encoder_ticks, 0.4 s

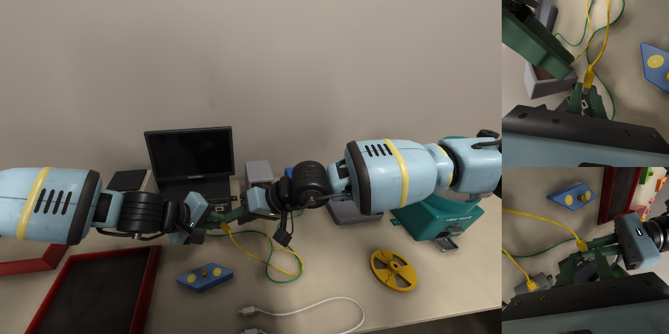R joints 115 36 -113 112 -93 23 -115, 469 -5 145, 20 70 -68, -28 71 65, 33. L joints 121 33 -127 113 -131 19 -38, 492 39 111, 37 -61 -70, -37 60 -71, 13. Torso joints 475. Base. Camera 152 -8 558, 78 -8 -62, -10 -99 0
3352,2453,762,3317,986,2314,737,33,3421,2426,607,3335,558,2266,1615,13,475,0,0,2048

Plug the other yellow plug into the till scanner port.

3344,2432,761,3304,961,2307,762,33,3504,2380,465,3267,633,2028,1511,0,474,0,0,2048
